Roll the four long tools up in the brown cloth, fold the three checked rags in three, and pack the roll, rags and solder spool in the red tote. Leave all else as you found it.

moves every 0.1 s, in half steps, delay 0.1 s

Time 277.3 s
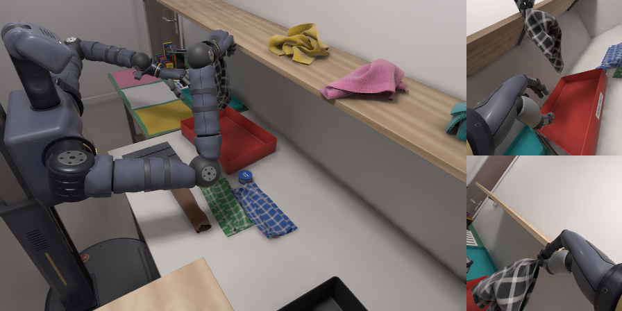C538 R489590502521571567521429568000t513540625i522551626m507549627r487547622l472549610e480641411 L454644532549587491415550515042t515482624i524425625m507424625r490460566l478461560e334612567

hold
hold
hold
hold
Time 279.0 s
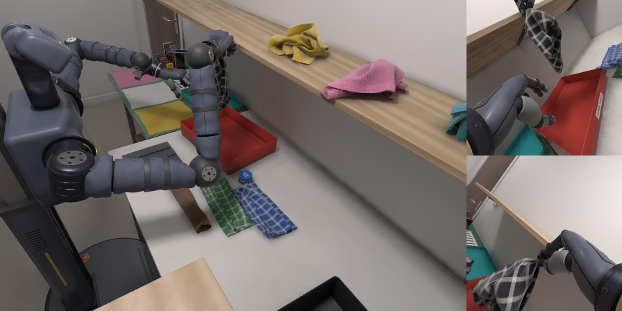C538 R489590502521571567521429568000t513540625i522551626m507549627r487547622l472549610e480641411 L454644532549587491415550515064t515493626i523411628m506416627r490462579l480464566e334612567

Li498487497m498482498r498434533l491434531
Lr500457509l493442508
Lr501481498l499473496
Lr500492498l501491496
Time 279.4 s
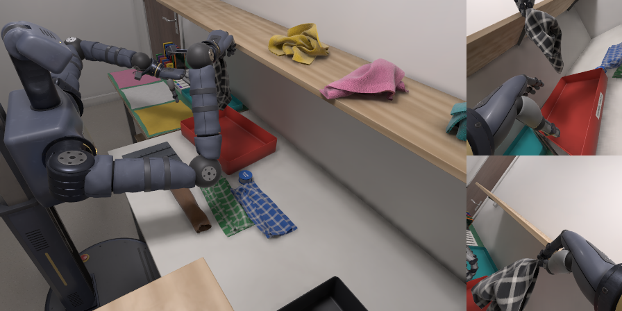C538 R489590502521571567521429568000t513540625i522551626m507549627r487547622l472549610e480641411 L454644532549587491415550515096t515512623i521395624m504394625r488399623l471401605e334612567

Lt500491501i500508501m500504500r500501499l500503501
L502498500494500501500t500483501i500516501m500512500r500511500l499508503
L506498499490500500500t500484501i500515501m500512500r500512500l500511504
L510500498484500501500t500487500i500512500m500512500r500512500l500512502
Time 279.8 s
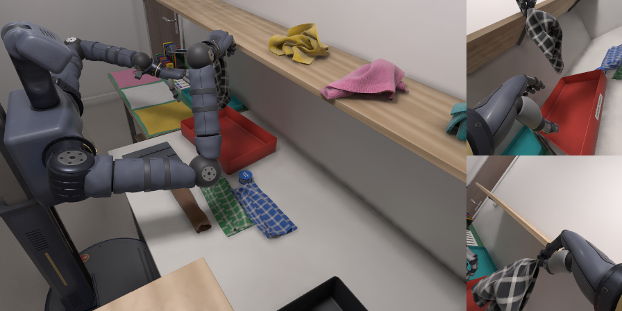C538 R489590502521571567521429568000t513540625i522551626m507549627r487547622l472549610e480641411 L454644531549587489415550514081t515500624i521406625m504401625r488404622l473408608e334612567

L512502498478498502500t500488500i500512500m500512500r500511500l500503500
L514502499476498502500t500493500m500512500r500512500
L516500499474498503500t500494500i500505500m500511500r500505500l499502499
L516500499472496503500i500502500m500505500r500504500
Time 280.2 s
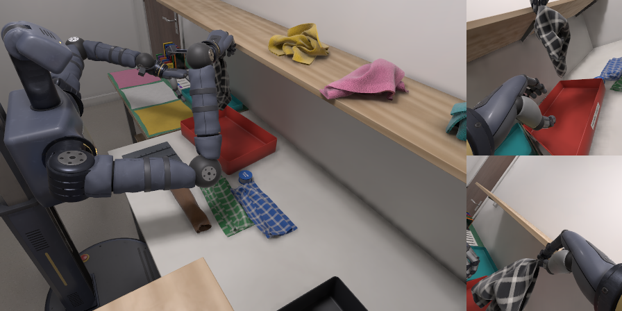C538 R489590502521571567521429568000t513540625i522551626m507549627r487547622l472549610e480641411 L457644531548584475414550505055t515488624i521420625m504416625r488418622l473415609e336612568

L516500499470496504500i500502500m501500500
L516500499470498504500t501490499i500507499m500501499
L516502497472498503500t500497500i500502500m500502500
L516502497472498503500t500501500i500498500
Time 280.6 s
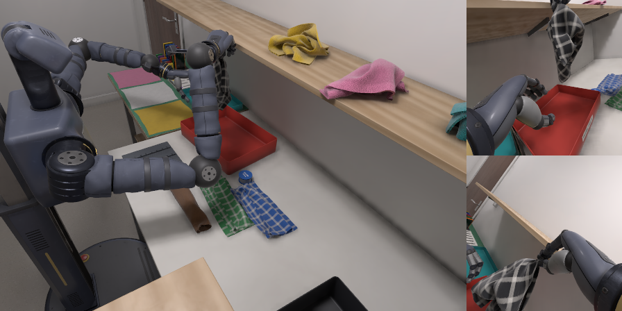C538 R489590502521571567521429568000t513540625i522551626m507549627r487547622l472549610e480641411 L460644530546578458412547492045t515482624i521424625m504419625r488420622l472418609e340612568

L516502497472498503500
L516502497472498503500i500498500
L516502497472496503500
L516502497472496503500
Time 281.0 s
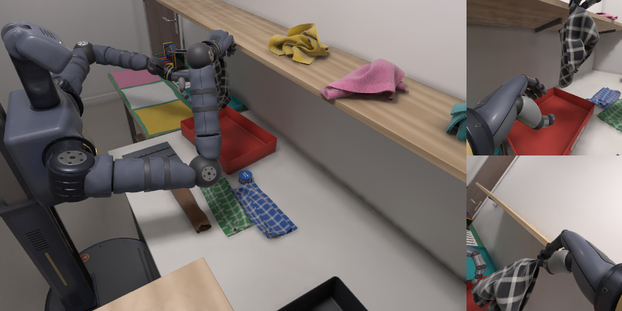C538 R489590502521571567521429568000t513540625i522551626m507549627r487547622l472549610e480641411 L464644528545568443411542481049t515485624i521421625m504421625r488420622l472418609e343616569

L516502499470498502500
L516504497470498504500
L516504497472496503500
L515502495472498503500
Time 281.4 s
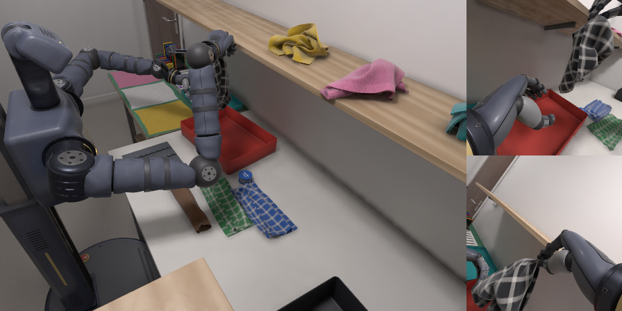C538 R489590502521571567521429568000t513540625i522551626m507549627r487547622l472549610e480641411 L468644527545555430411534470049t515485624i521421625m504421625r488420622l472418609e346622570

L516502497472498503500
L516502497472496503500
L517504495472496503500e512542498
L517504495472498501500e514544497
